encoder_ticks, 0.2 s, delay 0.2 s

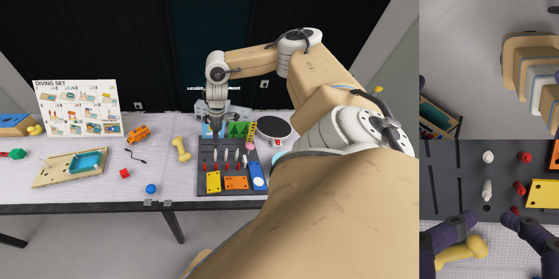R joints 107 62 -117 101 -75 4 -3, 355 -440 899, 0 0 -100, -66 75 0, 22, tips 0 -19 146, 0 19 146. L joints 144 31 -135 86 -84 43 -141, 403 354 1135, 0 0 -100, 0 -100 0, 126, tips 0 75 146, 0 -74 147. Torso joints 511. Base. Head -50 45. Camera 70 -65 1383, 46 -54 -71, -77 -64 0
3262,2755,713,3202,1190,2097,2010,22,0,-19,146,0,19,146,3686,2406,515,3026,1096,2543,444,126,0,75,146,0,-74,147,511,0,0,2048,1480,2559

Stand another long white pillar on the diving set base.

3263,2756,712,3202,1190,2096,2009,21,0,-19,146,0,18,146,3687,2407,516,3028,1096,2542,446,126,0,75,146,0,-74,147,511,-10,-3,2038,1482,2558
